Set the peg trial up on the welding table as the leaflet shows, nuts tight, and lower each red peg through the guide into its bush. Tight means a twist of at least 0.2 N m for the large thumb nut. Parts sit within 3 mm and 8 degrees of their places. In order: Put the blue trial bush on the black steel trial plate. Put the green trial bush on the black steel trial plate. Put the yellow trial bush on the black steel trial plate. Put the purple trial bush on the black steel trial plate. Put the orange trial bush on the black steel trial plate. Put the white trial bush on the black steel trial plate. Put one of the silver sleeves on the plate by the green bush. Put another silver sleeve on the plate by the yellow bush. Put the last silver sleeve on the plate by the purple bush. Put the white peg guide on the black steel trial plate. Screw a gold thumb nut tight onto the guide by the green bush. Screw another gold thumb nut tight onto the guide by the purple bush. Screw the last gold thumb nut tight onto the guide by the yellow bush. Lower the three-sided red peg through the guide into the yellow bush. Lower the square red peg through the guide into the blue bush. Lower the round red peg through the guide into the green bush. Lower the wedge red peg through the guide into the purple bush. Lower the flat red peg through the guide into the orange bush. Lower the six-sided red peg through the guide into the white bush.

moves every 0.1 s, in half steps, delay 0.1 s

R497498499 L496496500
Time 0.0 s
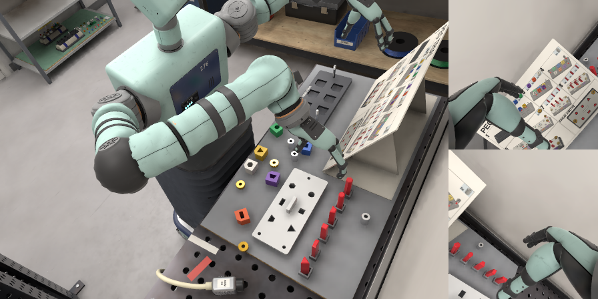C551 R521645352500600500576500435081t513490603i518589604m503589605e437604330 L559634428500600500424500565081t513510603i518411604m503410605e549620512

R496490500e499490503 L496490500e498492501
R495474503e494466510 L496476502499500498500e493472504
R493458504499500498500e491446518 L495458503e488452506
R493448504e490440521 L493448504e488446504
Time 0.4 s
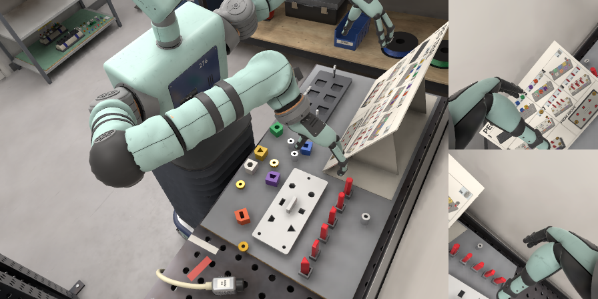C551 R521641352500600500576500435081t513490603i518589604m503589605e436600331 L559631428500600500424501565081t513510603i518411604m503410605e548616512

R496446500e492444520 L495446503e493452499
R499454498e497452515 L497454499e495456498
R499466498e496458511 L498464496e496460500
R501464497e497456513 L498464496e496458500
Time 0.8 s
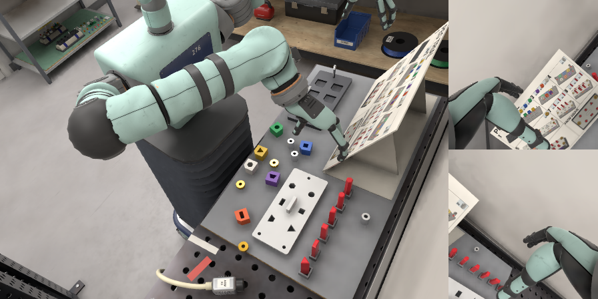C551 R520631352500600500576500435081t513490603i518589604m503589605e434587335 L558620429500600499424501565081t513510603i518411604m503410605e546605513

R499464498e497454513 L499462498e496458500
R497474499500500500500e498458510 L498472501500500500500e495460503
Re501478506 L497488499e498478501
R497498499
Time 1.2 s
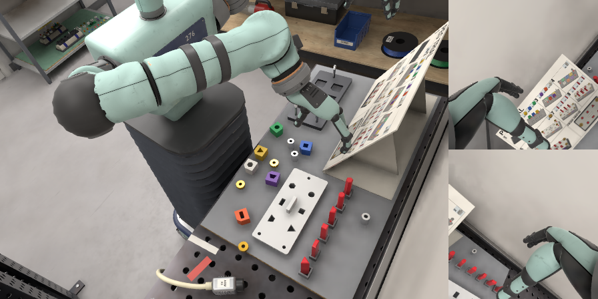C551 R521624352500600500576500435081t513490603i518589604m503589605e433577338 L558614428500600500424500565081t513510603i518411604m503410605e544595514

L499500498
R499496498
hold
L495494503500500500500 B499500500
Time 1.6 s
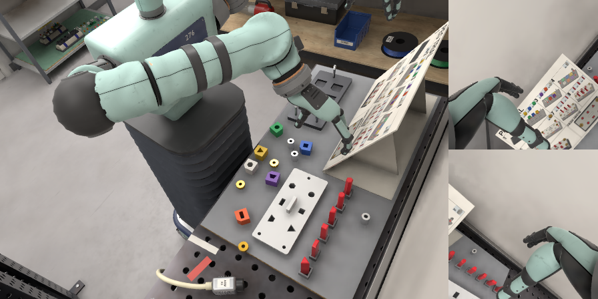C551 R521626351500600500576500435081t513490603i518589604m503589605e433577338 L559615428500600500424500565081t513510603i518411604m503410605e544595514

B492499500
L494494501 B482498500
B479498500
B485499500
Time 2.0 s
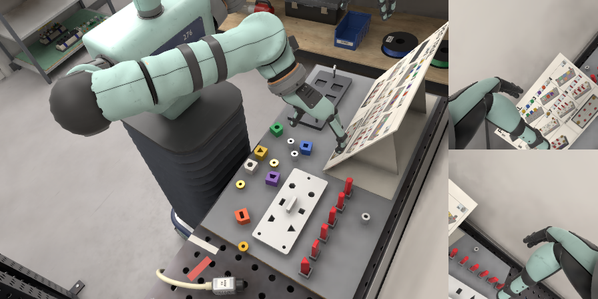C551 R518626354499600500576500435081t513490603i518589604m503589605e430576340 L555615430499600500424499565081t513510603i518411604m503410605e541595516

B493496500
B496487500
B493475500
B489464500
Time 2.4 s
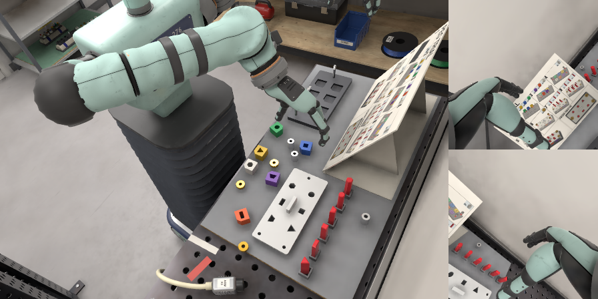C551 R512625356499600499576500435081t513490603i518589604m503589605e425577341 L550615432499600499424500565081t513510603i518411604m503410605e536595516

B486455500
B483447500
B481443500
B481441500
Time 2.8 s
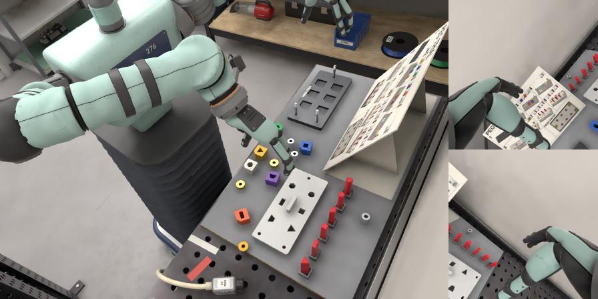C551 R491625342500600500576500435081t513490603i518589604m503589605e406576330 L529614418500600500424500565081t513510603i518411604m503410605e519594506

B482443500
B483447500
B485454500
B488463500
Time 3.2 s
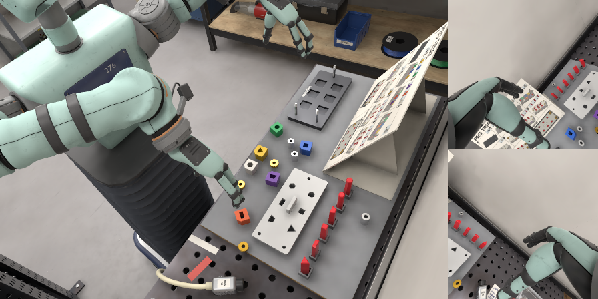C551 R470625328500600500576500435081t513490603i518589604m503589605e385577317 L508614404500600500424500565081t513510603i518411604m503410605e496595492

B492473500
B496485500
hold
hold
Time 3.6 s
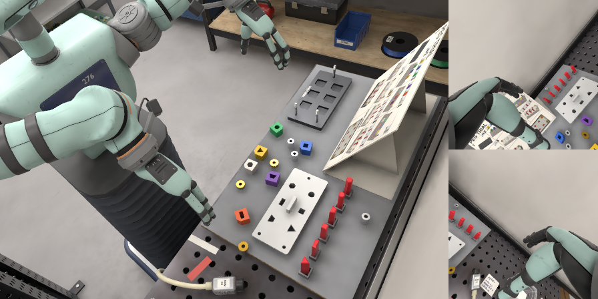C551 R460625322501600500576500435081t513490603i518589604m503589605e375577310 L498614398500600500424500565081t513510603i518411604m503410605e485595485

hold
hold
hold
hold
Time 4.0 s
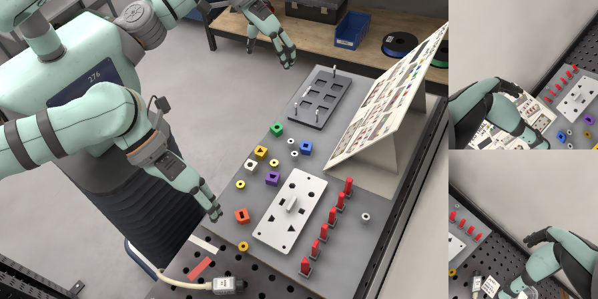C551 R463625324500600500576500435081t513490603i518589604m503589605e374577310 L501615400499600500424500565081t513510603i518411604m503410605e485595485

hold
hold
hold
R494498492
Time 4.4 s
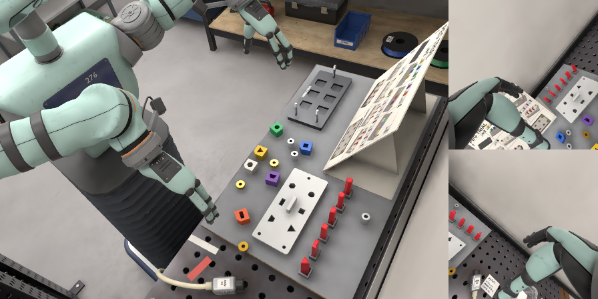C551 R462625323500600500576500435081t513490603i518589604m503589605e374577310 L499614399500600500424500565081t513510603i518411604m503410605e485595485

R481496480
R469496466
R465498457
R471498461
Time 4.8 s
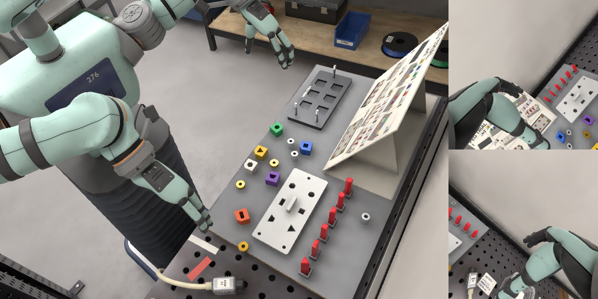C551 R458625318500600500576500435081t513490603i518589604m503589605e370577307 L500614400500600500424500565081t513510603i518411604m503410605e485595485

R480498474
R489498488
hold
hold
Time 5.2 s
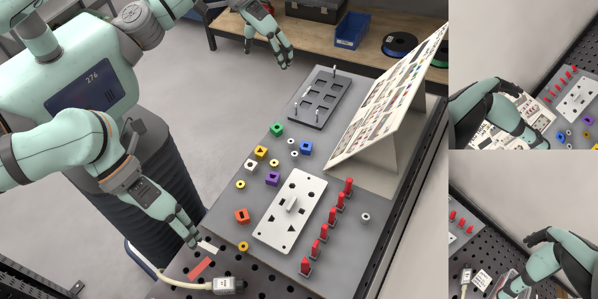C551 R455625313500600500576500435081t513490603i518589604m503589605e365578305 L500614399500600500424500565081t513510603i518411604m503410605e485595485

hold
hold
hold
R496494500
R494494501
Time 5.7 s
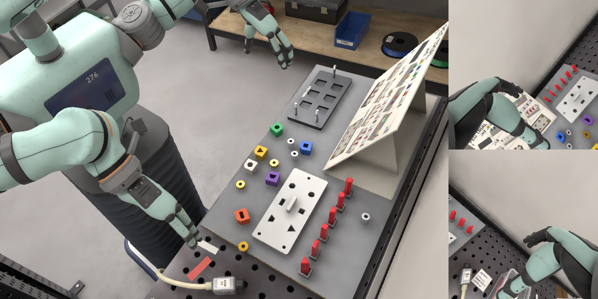C551 R455625313500600500576500435081t513490603i518589604m503589605e365578305 L500614399500600500424500565081t513510603i518411604m503410605e485595485

hold
R496496500
hold
hold
L501510502500490500500
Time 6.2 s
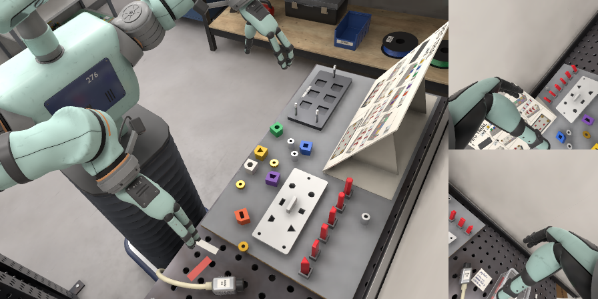C551 R454625313500600500576500435081t513490603i518589604m503589605e364578305 L500614399500600500424500565081t513510603i518411604m503410605e485595485

L504528504500478500500
L513554507500464500500
L521576510500448500500
L523588511502440499500
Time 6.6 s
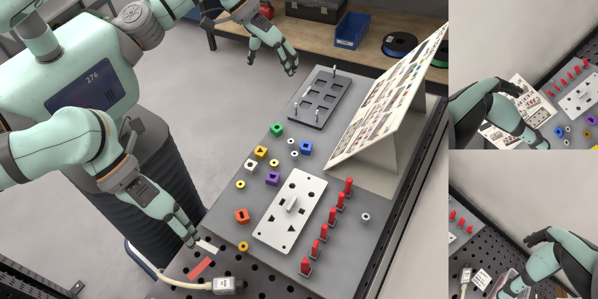C551 R454625313500600500576500435081t513490603i518589604m503589605e364578305 L502624401499600500412500547081t513510603i518411604m503410605e486596485

L524592512502436499500
L524596512499434498500
L524596512499432498500t500498501i500502501m500503500
L527596513502432499500t500492501i500508501m500508500
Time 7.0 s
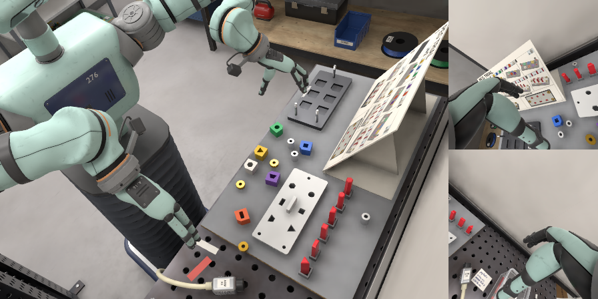C551 R454625313500600500576500435081t513490603i518589604m503589605e364578305 L508645403499600499400499499081t513510603i518411604m503411605e489600479

L526592511502436499500t500489501i500511501m500512500
L519574511501448497500t500488500i500512500m500512500
L513556507501460497500t500488500i500511500m500512500
Re502502499 L509550504500466500500t500495500i500502500m500502500e503478453
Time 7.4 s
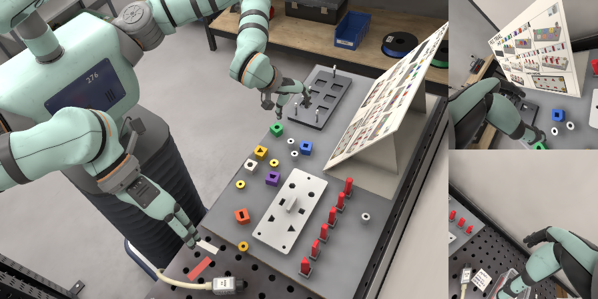C551 R454625313500600500576500435081t513490603i518589604m503589605e364578305 L514664405500600500410500456062t513498604i518424605m504423605e493606469

L506552504501468502500t500484499i500510499m500507499e491422429
L510550506500464500500t500498500i500500499m500501500e476396400
L516548510500460500500t500489499i500507500m500505500e467412387
L520546512502460499500t500504500i500498500m500501500e469452390
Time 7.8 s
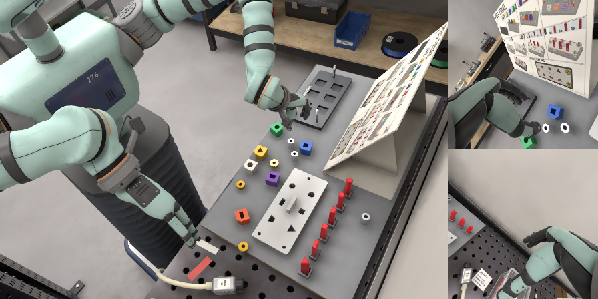C551 R454625313500600500576500435081t513490603i518589604m503589605e364578305 L516677406499600500425499433045t513488604i518431605m504429605e491593454

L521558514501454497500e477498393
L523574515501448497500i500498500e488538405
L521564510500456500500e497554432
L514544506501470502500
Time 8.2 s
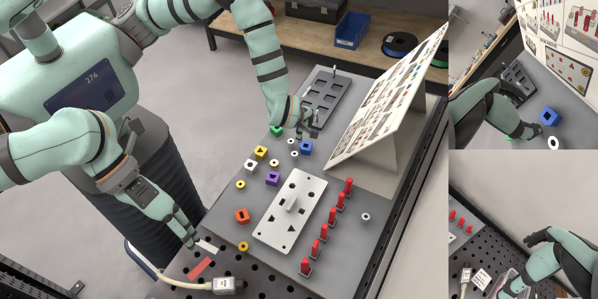C551 R454625313500600500576500435081t513490603i518589604m503589605e364578305 L522692409500600500454500411048t513490604i518430605m504430605e486590431

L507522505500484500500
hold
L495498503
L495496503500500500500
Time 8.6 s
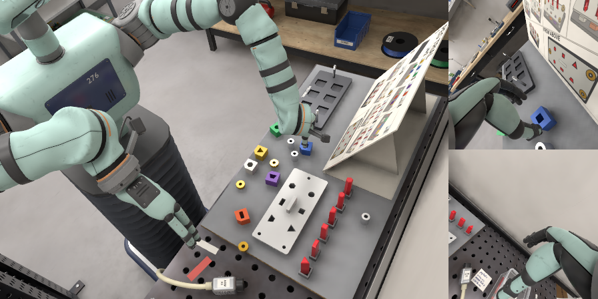C551 R454625313500600500576500435081t513490603i518589604m503589605e364578305 L524696409499600500464500407048t513491604i518430605m504430605e486596427

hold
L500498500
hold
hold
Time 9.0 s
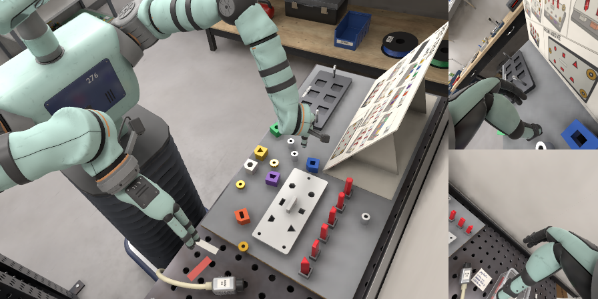C551 R454625313500600500576500435081t513490603i518589604m503589605e364578305 L523696409499600500464500407048t513491604i518430605m504430605e486597427

L495496498499512498500
L494496492499528498500e505500509
L496496484500550500500e515506535
L502498477500570500500e526522556
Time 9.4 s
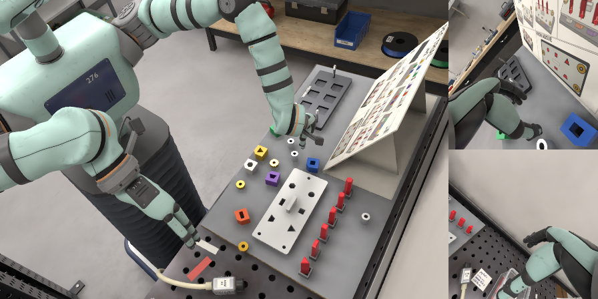C551 R454625313500600500576500435081t513490603i518589604m503589605e364578305 L523696407500600500450500414048t513491604i518430605m504430605e487596428

L503498471499580498500e530532572
L502498470497586499500t500498500i500503500m500502500e527536580
L503496467497588499500t500495500m500501500e519526569
L502498468499586498500t500498500m500502500
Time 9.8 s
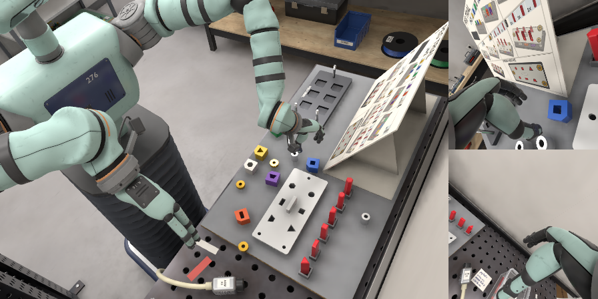C551 R454625313500600500576500435081t513490603i518589604m503589605e364578305 L524697401500600501409500459047t513490604i518431605m504431605e492601443

L502494468499584498500t500495500i500503500
L502496472498578501500t500501500i500501500
L501496479498558501500t500501500
L501496488497536499500i500499500
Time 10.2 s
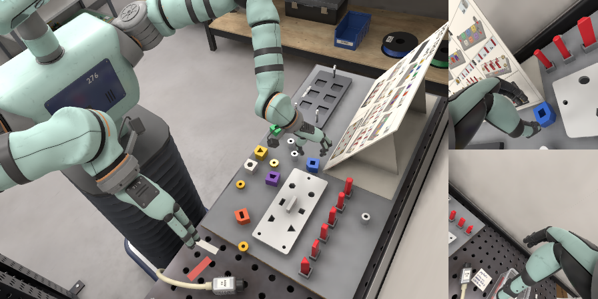C551 R454625313500600500576500435081t513490603i518589604m503589605e364578305 L525696394500600501402500518042t513487604i518434605m504432605e494603453

L500498496497518499500
L497498499500506500500
hold
hold
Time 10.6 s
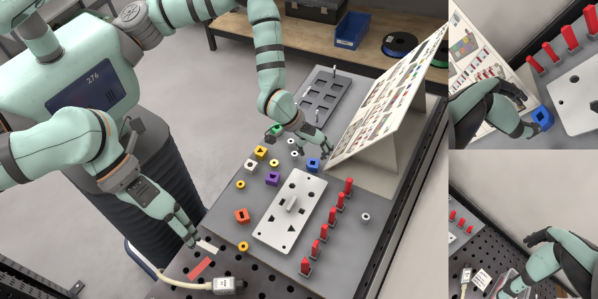C551 R454625313500600500576500435081t513490603i518589604m503589605e364578305 L525696393500600500405500530043t513488604i518433605m504432605e494604456

hold
hold
L496496502
L496494502
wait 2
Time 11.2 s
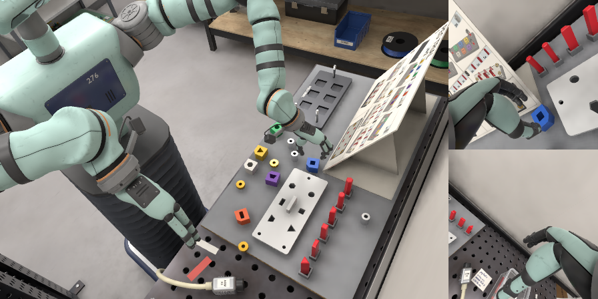C551 R454625313500600500576500435081t513490603i518589604m503589605e364578305 L525696393500600500404500530043t513488604i518433605m504432605e494604456

hold
L497504499500502500500
L497512499
L498522501500502500500
L500530500498502501500e503518483
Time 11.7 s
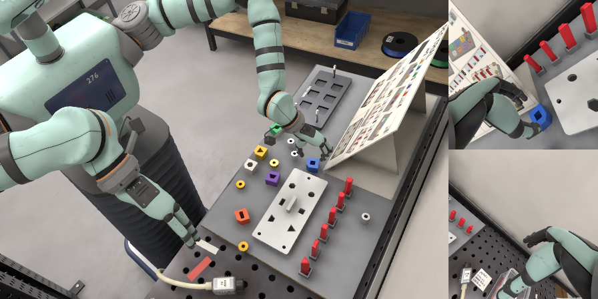C551 R454625313500600500576500435081t513490603i518589604m503589605e364578305 L525698393500600500405500531043t513488604i518433605m504432605e494605456

L498532501e503520483
L498530501
L496522502
L498512501
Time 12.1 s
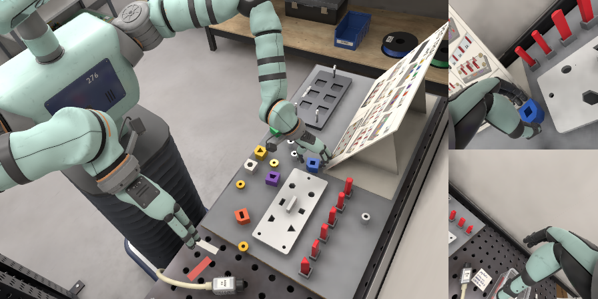C551 R454625313500600500576500435081t513490603i518589604m503589605e364578305 L525706393499600500405500531043t513488604i518433605m504432605e495609453

hold
hold
hold
Lt500495500i500505500m500505500
Li500510500m500510500
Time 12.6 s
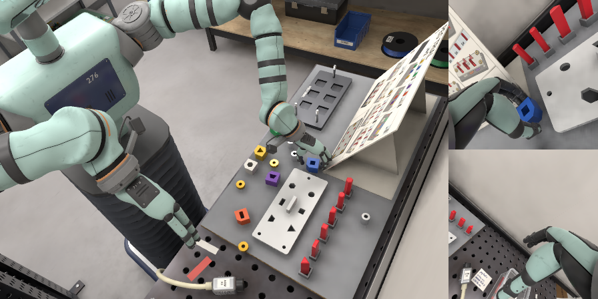C551 R454625313500600500576500435081t513490603i518589604m503589605e364578305 L525707393500600500405500531043t513488604i518433605m504432605e495611453

Lt500495500i500505500
Lt500496500i500505500m500505500
Lt500498500i500501500m500499500
Lt500492499i500505499m500501499
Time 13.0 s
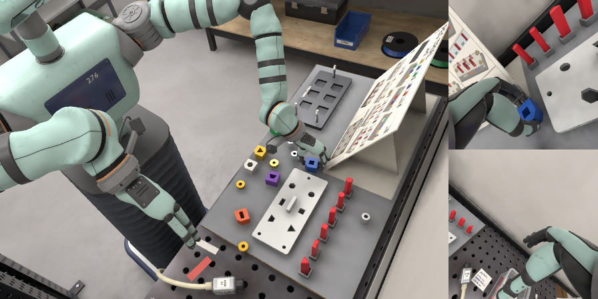C551 R454625313500600500576500435081t513490603i518589604m503589605e364578305 L525707393500600500405500531032t513485605i518440605m504440605e495611453

Lt501486497i500509498m500504499
Lt501484496i500510497m500505498
L497494499t501484496i499511497m500507498
L497490499
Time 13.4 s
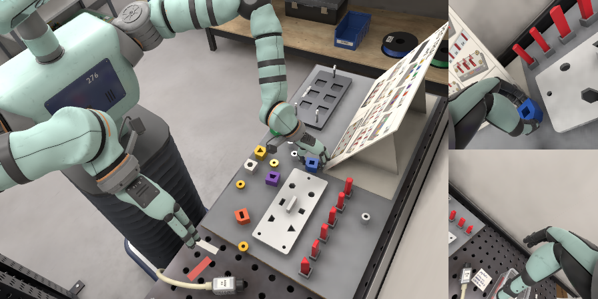C551 R454625313500600500576500435081t513490603i518589604m503589605e364578305 L525707393500600500405500531029t513482604i518441605m503440605e495611453

L498482501
L496474502m500506499
L498470501
L498468501
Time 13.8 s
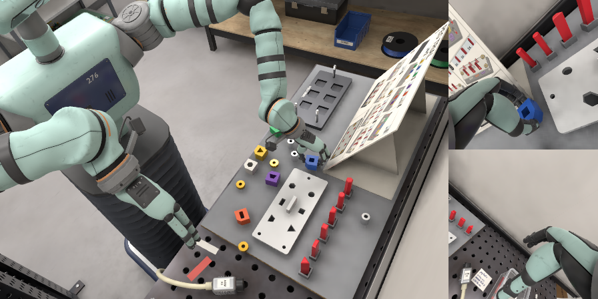C551 R454625313500600500576500435081t513490603i518589604m503589605e364578305 L525703393500600500405500531029t513483604i517441605m503441605e495609454

L496476502
L498486501
hold
hold
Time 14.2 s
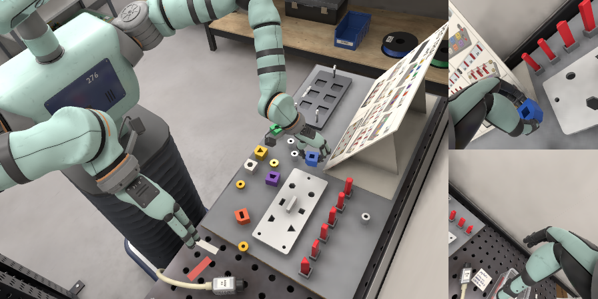C551 R454625313500600500576500435081t513490603i518589604m503589605e364578305 L525700393500600500405500531029t513483604i517441605m503441605e494606456

L498488501
L498476501
L496458502
L498444505
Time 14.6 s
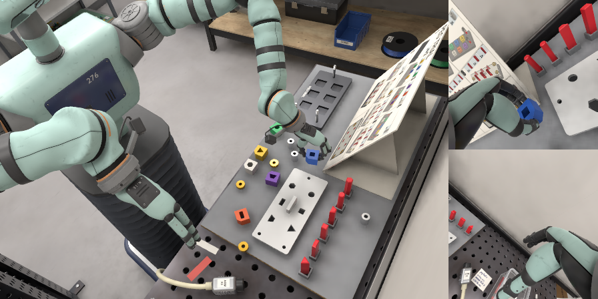C551 R454625313500600500576500435081t513490603i518589604m503589605e364578305 L525697393500600500405500531029t513483604i517441605m503441605e494605456

L505448522500504500500e491466527
L514460540501506502500
L522476565500508504500
L530490586498510505500e486508583
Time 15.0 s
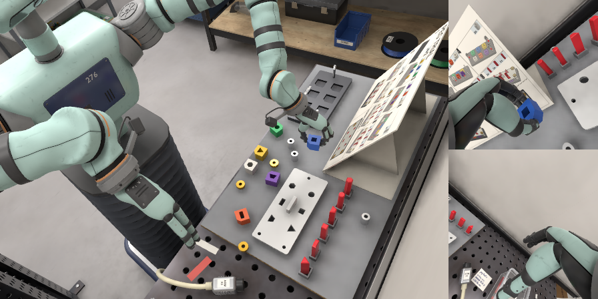C551 R454625313500600500576500435081t513490603i518589604m503589605e364577305 L527687399499600500406499534029t513483604i517441605m503441605e492597464

L535498595498512505500e482510583
L534500597499512507500e478504572
L533500596499512507500e476510568
L532500594498512505500e477510556
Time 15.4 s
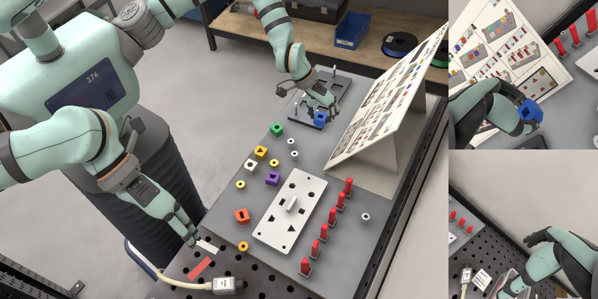C551 R454625313500600500576500435081t513490603i518589604m503589605e364578305 L535687420494600499410495543029t513483604i517441605m503441605e488598482

L533500596498512505500e477506548
L533500596498512505500e481512541
L533500596498512505500
L531504592498512505500
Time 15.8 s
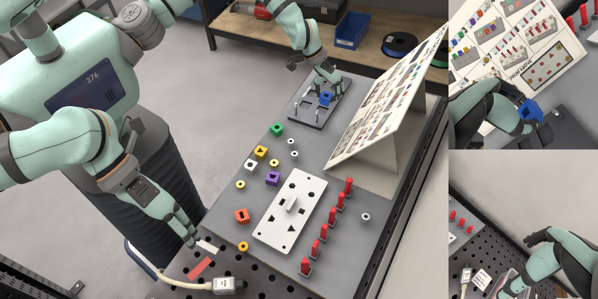C551 R454625313500600500576500435081t513490603i518589604m503589605e364578305 L543688441489599498414492550029t513483604i517441605m503441605e482601494

L526512577499510503500
L519524555498508501500
L509540531
L502548513500502500500
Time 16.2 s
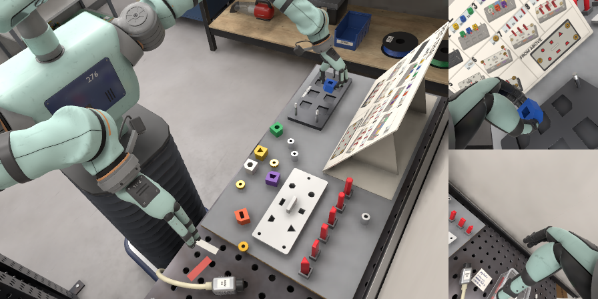C551 R454625313500600500576500435081t513490603i518589604m503589605e364578305 L548693457486599497418491556029t513483604i517441605m503441605e481605498

L497538504
L496524500
hold
L496498500500500500500
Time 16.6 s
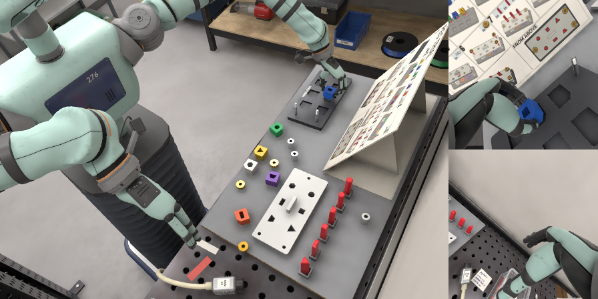C551 R454625313500600500576500435081t513490603i518589604m503589605e364578305 L549701458486599497418490557029t513483604i517441605m503441605e483611497

hold
L497496499t500484497m501506498
L499498498
L500502496503502496500
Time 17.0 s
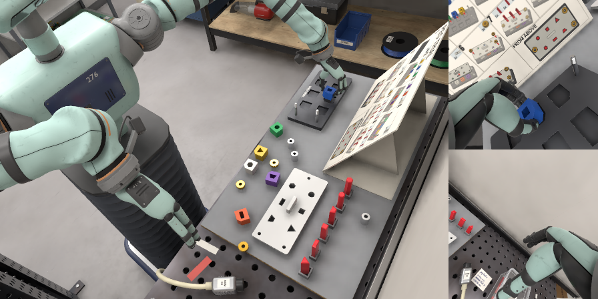C551 R454625313500600500576500435081t513490603i518589604m503589605e364578305 L549701458486599497418490557029t512483604i517441605m504441605e483611497

L500504496504502494500
L498506496503500496500
L496506497
L497502499
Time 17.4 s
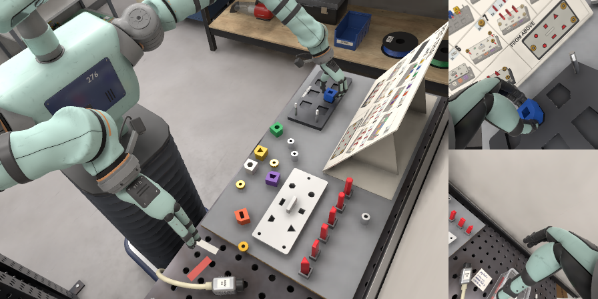C551 R454625313500600500576500435081t513490603i518589604m503589605e364578305 L549703457488599499418491557029t512483604i517441605m504441605e484612496

hold
L500496500
L503498501
L498500501503500492500
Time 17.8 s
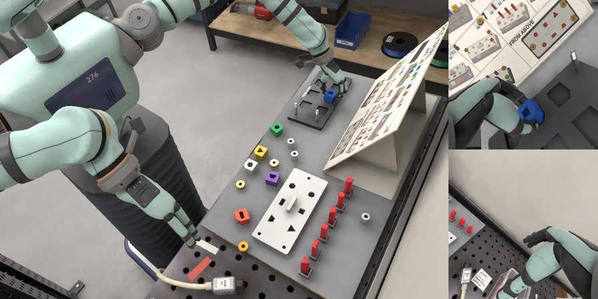C551 R454625313500600500576500435081t513490603i518589604m503589605e364578305 L550704457488599499418491557029t512483605i517442605m504441605e484612495

L496500500503500485500
L493502499504500482500
L492504497503500483500
L492504497501500488500
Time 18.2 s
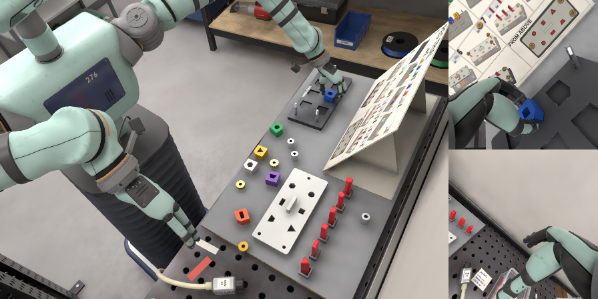C551 R454625313500600500576500435081t513490603i518589604m503589605e364578305 L549705457499600502418498557029t513483605i517442605m504441605e484610495

L495502498
hold
L496498500
Lt501483496i501509498
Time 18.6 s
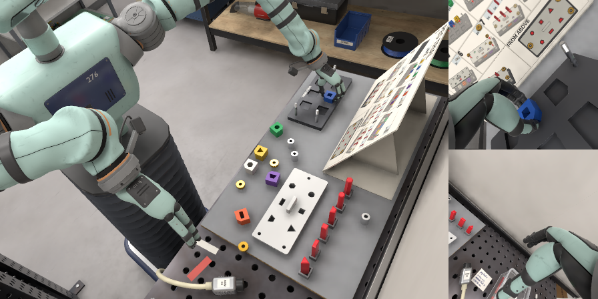C551 R454625313500600500576500435081t513490603i518589604m503589605e364578305 L549706457502600502418501557029t512483605i517442605m504441605e485608493

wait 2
Lt500492498i500505499m500503499
Lt499500500i499500500m500501500
Lt500501500i499499500m500499500
Lt500502500i499498500m500498500
Lt500502500i500498500m500498500
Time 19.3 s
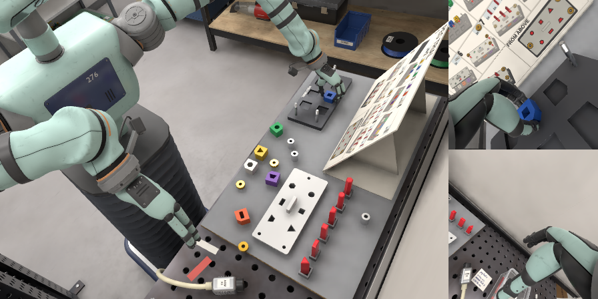C551 R454625313500600500576500435081t513490603i518589604m503589605e364578305 L549706457502600502418501557033t512485605i517440605m504440605e485608493

Lt500503500i500497500m500497500
Lt500504500i500495500m500494500
Li500495500
Lt501501500
Li500498500
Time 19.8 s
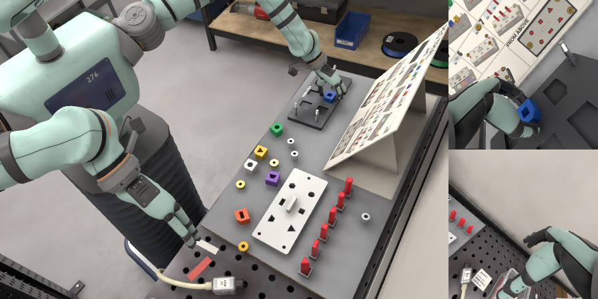C551 R454625313500600500576500435081t513490603i518589604m503589605e364578305 L549706457502600502418501557042t512489604i517435605m504434605e485608493

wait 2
L497488499
L497474499
L495458498500504500500
L488440495500508500500
